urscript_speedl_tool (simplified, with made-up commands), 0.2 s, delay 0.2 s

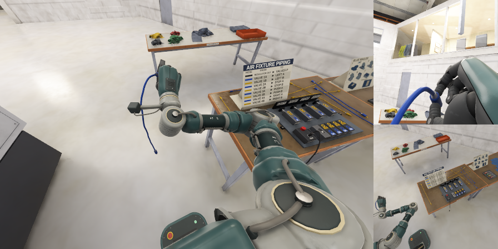R -105 243 444, -40 33 85, 27 -85 46, 2, tips 16 34 107, 19 59 108, 6 43 66, -10 40 60, -20 37 57. Base. Head -23 50. Camera 1561, 0 77 63, 100 0 0

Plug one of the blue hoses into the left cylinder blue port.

speedl(in_tool([0.003, -0.005, 0.006, 0.00, 0.00, 0.00]), a=5)
rq_move(255)
set_thumb([0.000, 0.000, 0.000])
set_index([0.000, 0.000, 0.000])
set_middle([0.000, 0.000, 0.000])
set_ring([0.000, 0.000, 0.000])
set_little([0.000, 0.000, 0.000])
set_base([-0.026, -0.040, 0.04])
set_head([0.00, 0.00])
